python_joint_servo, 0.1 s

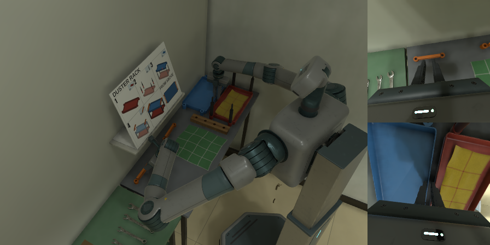R joints 66 22 -71 40 69 -79 86, 774 -301 28, -1 0 -100, -94 -35 1, 15. L joints 36 58 -55 120 30 -83 76, 583 381 94, 48 19 -85, 36 -93 0, 20. Torso joints 785. Base. Camera -320 914 1474, 53 -45 -72, -66 -75 -1
right.servo_j([1.156, 0.380, -1.245, 0.707, 1.200, -1.385, 1.507])
right.gripper.move(0.015)
left.servo_j([0.624, 1.009, -0.965, 2.102, 0.526, -1.448, 1.329])
left.gripper.move(0.020)
torso.move(0.785)
base.move(0.000, 0.000, 0.000)

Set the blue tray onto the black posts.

right.servo_j([1.144, 0.370, -1.244, 0.685, 1.194, -1.366, 1.497])
